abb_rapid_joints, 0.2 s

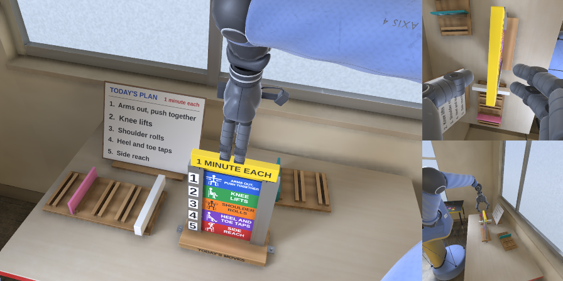R joints 150 38 -118 122 -73 36 -9, 610 -175 395, 15 1 -99, -99 2 -15, 57, tips 0 -40 176, 15 40 178, -15 39 178. Torso joints 516. Camera 20 -217 900, 75 13 -65, 20 -98 5
MoveAbsJ [149.6,37.5,-118.3,122.2,-72.9,35.6,-8.6], vmax, fine, tool0;
g_MoveTo 57.1;
Set_thumb [0.0,-40.3,176.4];
Set_index [15.2,39.6,177.7];
Set_middle [-15.2,39.0,178.2];
Set_torso [516.4];

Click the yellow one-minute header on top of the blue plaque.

MoveAbsJ [151.9,40.4,-116.0,127.3,-71.8,29.5,-4.3], vmax, fine, tool0;
g_MoveTo 69.9;
Set_thumb [0.0,-46.7,176.2];
Set_index [15.2,46.1,177.5];
Set_middle [-15.2,45.8,177.9];
